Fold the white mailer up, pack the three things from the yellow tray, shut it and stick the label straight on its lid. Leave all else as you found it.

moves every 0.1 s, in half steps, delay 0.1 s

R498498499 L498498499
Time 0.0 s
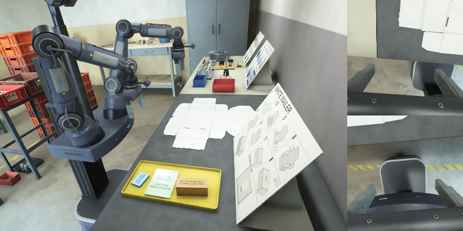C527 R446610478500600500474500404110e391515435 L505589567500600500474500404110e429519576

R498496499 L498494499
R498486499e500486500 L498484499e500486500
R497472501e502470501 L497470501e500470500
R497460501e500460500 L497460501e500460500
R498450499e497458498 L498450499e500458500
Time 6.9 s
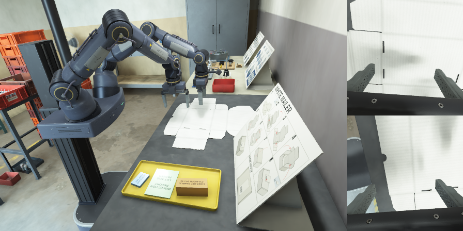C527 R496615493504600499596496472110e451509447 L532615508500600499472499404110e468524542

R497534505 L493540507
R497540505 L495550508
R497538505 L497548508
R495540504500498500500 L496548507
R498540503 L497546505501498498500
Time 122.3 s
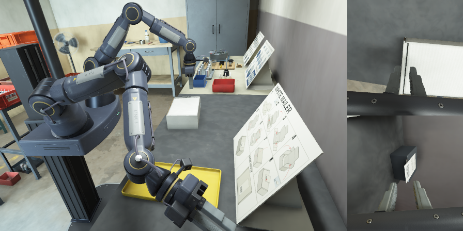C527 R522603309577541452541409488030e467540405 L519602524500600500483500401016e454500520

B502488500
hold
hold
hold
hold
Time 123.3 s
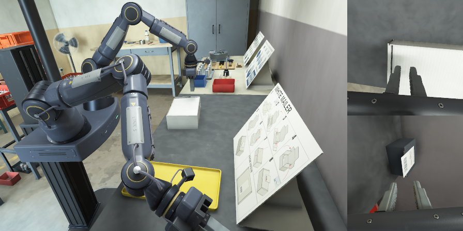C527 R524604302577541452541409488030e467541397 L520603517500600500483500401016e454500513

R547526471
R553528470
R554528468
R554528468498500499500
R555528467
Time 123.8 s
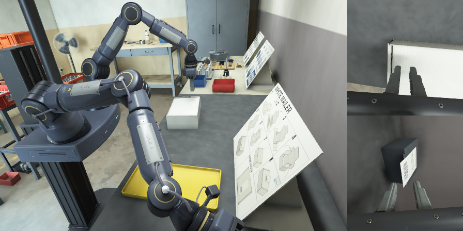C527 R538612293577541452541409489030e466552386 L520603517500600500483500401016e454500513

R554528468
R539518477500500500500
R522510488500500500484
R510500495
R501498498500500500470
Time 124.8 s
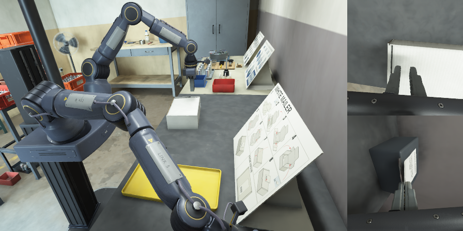C527 R548615287578541452540409488000e463559375 L520603517500600500483500401016e454500513

hold
hold
Re495492492
Re491482485
Re488478482
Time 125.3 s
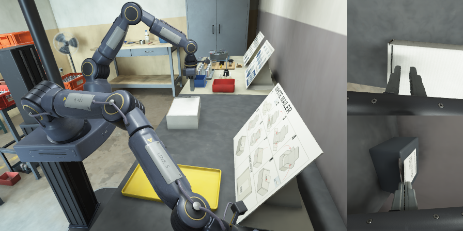C527 R548615287578541452540409488000e462557373 L520603517500600500483500401016e454500513

Re489484484
R496488502
R496476502
R495468504
R495468504
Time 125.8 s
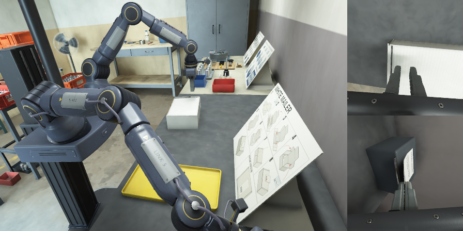C527 R548611287577541452541409489000e461552372 L520603517500600500483500401016e454500513

R499468502
R496470502
R488456507
R477442514
R450442530
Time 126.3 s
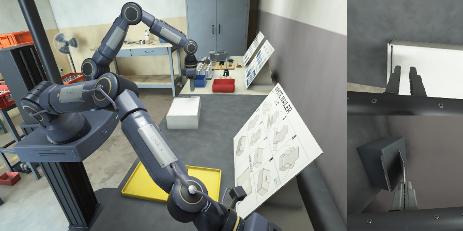C527 R546601288577541452541409489000e460542374 L520603517500600500483500401016e454500513

R420448546
R405460555499498497500
R400468559498498492500
R402476560498496489500
R404478567497496486500
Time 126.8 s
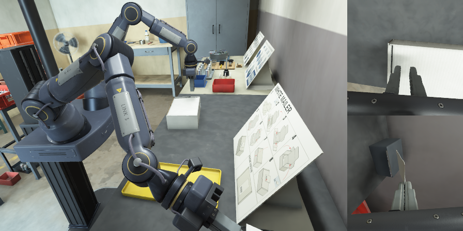C527 R522591303580536453536407490000e458521390 L520603517500600500483500401016e454500513

R426482581497496486500e493468551
R448488602497494486500e499478561
R479496613498494484500e504492567
R503504614498494484500
R514508619497494486500
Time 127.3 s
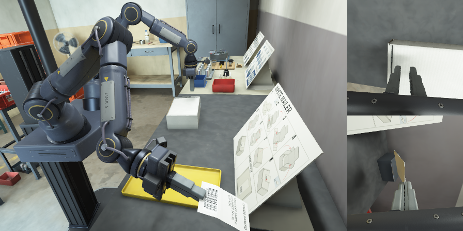C527 R511588326586525455525403493000e457515402 L520603517500600500483500401016e454500513

R517506618497494486500
R516506615497496486500
R517506613497496486500
R517508618496494488500
R514506614498496489500
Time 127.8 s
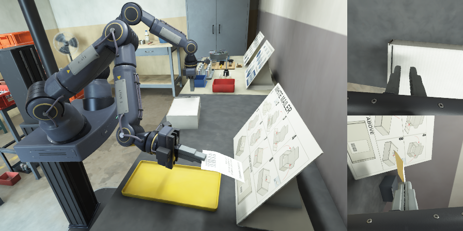C527 R516591361590512459512401498000e457518428 L520603517500600500483500401016e454500513

R512506615499496490500
R509506615498496492500
R499506616498496492500
R487504616
R475502612499498497500
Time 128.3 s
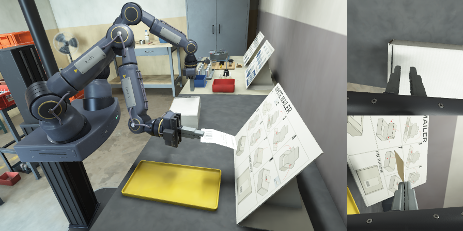C527 R518592389592505462505400499000e452521445 L520603518500600500483500401016e454500513

R465502609499498497500
R460502610
R460502610
R459502612
R459502607501500503500
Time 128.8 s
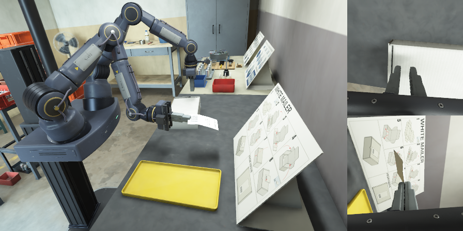C527 R508593423593504462504400499000e433519467 L520603518500600500483500401016e454500513

R459502607
R460500610500500504500
R461502608501502506500
R462502611501502506500
R468506608500502507500
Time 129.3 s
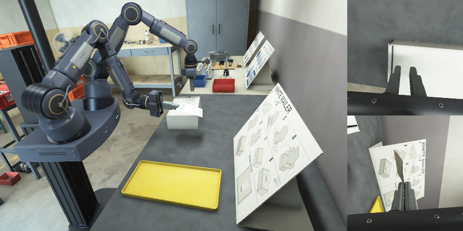C527 R499594450592508462508400499000e420516474 L520603518500600500483500401016e454500513

R476510611502502508500
R488518611503502507500
R498522613500500507500e514534516
R504526608500500507500e525540514
R508524598502502508500e521544516
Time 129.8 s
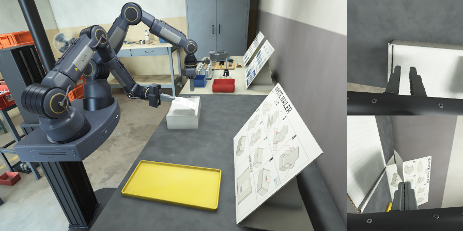C527 R495599484590515460515401498000e417522479 L520603518500600500483500401016e454500513

R507520578502502508500e522540510
R505514555503502507500e521530504
R503506528
R500500507
R498500499500498500500
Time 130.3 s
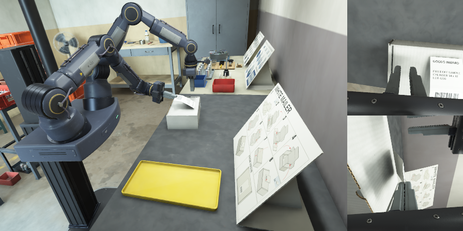C527 R497603497589520458520402496000e420529481 L520603518500600500483500401016e454500513

hold
hold
hold
R498498496
R499498494
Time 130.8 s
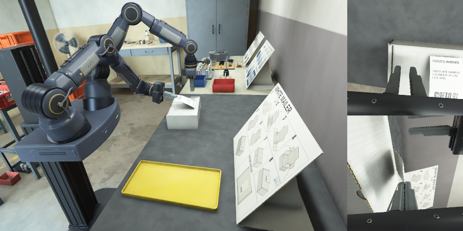C527 R497603497589520459520402497000e420529481 L520603518500600500483500401016e454500513

hold
hold
hold
R494510498499500502500 L493500474
R492520497501500503500 L488502449
R491524496501500506500 L485504435
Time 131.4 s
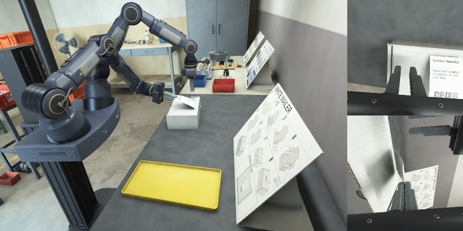C527 R497604497589520459521402497000e421529481 L519603516500600500483500401016e454500512

R489524498502500508500 L486504434e497498479
R490524501502500511500 L484508433e500500486
R492522502503500514500 L484512437e504502491
R493518500501500513500 L487528446e512512493
R494512498502500508500 L492542461e520522499
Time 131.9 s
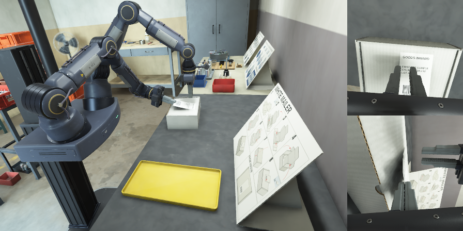C527 R495611497586530459531405495000e423530480 L515606497500600500483500401016e454500506

R497506498501500506500 L495542478e523524508
L497534491e521520516
L497528498e517518514
R497500498500500500510 L497524498e515516510
R497498498501500498509 L498514499
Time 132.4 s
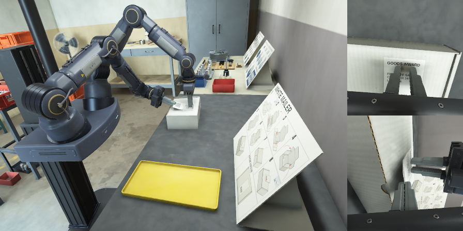C527 R494613497585533459534406495000e424530480 L515616494500600500483500401016e458504508

hold
hold
hold
hold
hold
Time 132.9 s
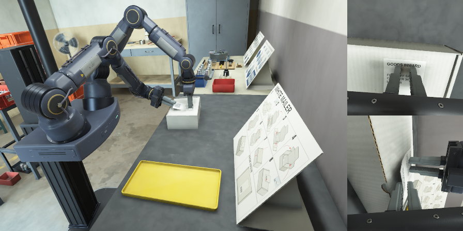C527 R494613497586532460533406494008e424530480 L515616494501600500483500401016e459505509

Re519500489
Re539504480
Re545506474
R501498498500500500506e545510474
R498496499e532506480
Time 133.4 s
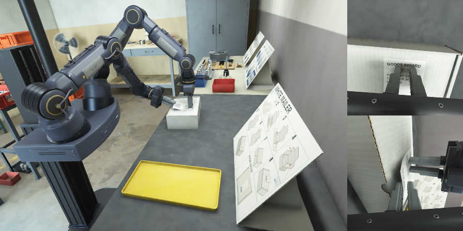C527 R494613497585533460533406494008e432531475 L515616494501600500483500401016e459505509

R496492500e513500492
R485486505
R476482508
R461476516 L497502498
R447468523500500500540 L497492498
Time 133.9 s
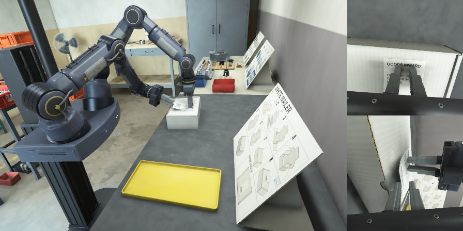C527 R492610498585533460533406495014e433530474 L515616494501600500483500401016e459505509

R444466497500500500540e488470492 L476488501
R454468453500500500532 L444492506
R463472424 L441502507
R464474415 L469514504
R471478424500502500500 L490514501
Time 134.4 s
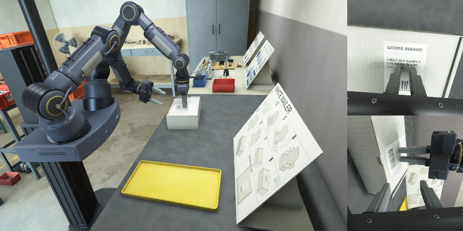C527 R478602490586533460534406495060e430516468 L505616495501600500483500401016e454500510

R478482443
R487490465 L496502500
R494496484 L496492500
L473488504
L441492507
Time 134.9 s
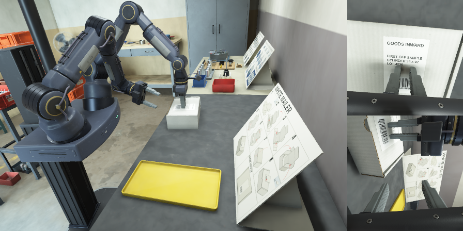C527 R474599480585533460534406494060e429512464 L505616495501600500483500401016e453499511

L438502507
L465512503
L491514499
L498508499
hold
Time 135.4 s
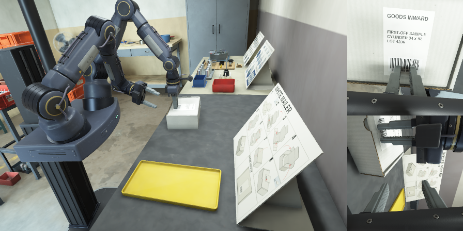C527 R474599480585533459534406494060e429512465 L495617497501600500483500401016e450496512

hold
L499494502
R498498499 L498480506499500502540
L499458523500500500540
L501444543500500500540
L499446564500500500537
